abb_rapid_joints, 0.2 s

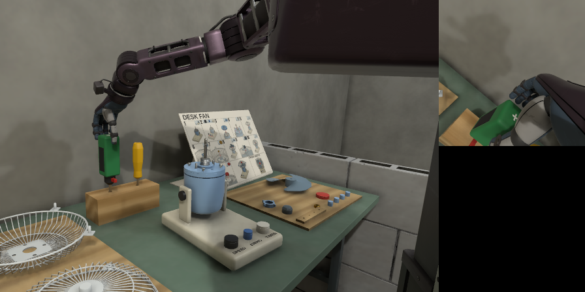R joints 65 66 -81 82 49 -51 61, 548 -431 220, 1 0 -100, 88 -48 0, 62, tips 13 2 105, 18 77 105, 3 77 105, -10 77 102, -23 78 91. Torso joints 782. Base. Camera 112 260 363, 19 -96 -20, -98 -20 4
MoveAbsJ [64.9,66.4,-81.5,81.7,48.9,-50.6,60.5], vmax, fine, tool0;
g_MoveTo 62.2;
Set_thumb [12.9,2.0,104.6];
Set_index [17.7,76.8,105.2];
Set_middle [3.4,76.8,105.3];
Set_ring [-10.5,77.5,102.2];
Set_little [-23.5,78.3,90.5];
Set_torso [782.0];
Set_base [0.0,0.0,0.0];

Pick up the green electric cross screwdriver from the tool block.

MoveAbsJ [61.6,64.4,-81.8,78.6,46.5,-47.0,62.5], vmax, fine, tool0;
g_MoveTo 62.6;
Set_thumb [12.8,2.2,104.6];
Set_index [17.7,76.9,105.1];
Set_middle [3.4,77.0,105.3];
Set_ring [-10.5,77.3,102.2];
Set_little [-23.4,78.3,90.8];
Set_base [0.3,0.1,0.0];
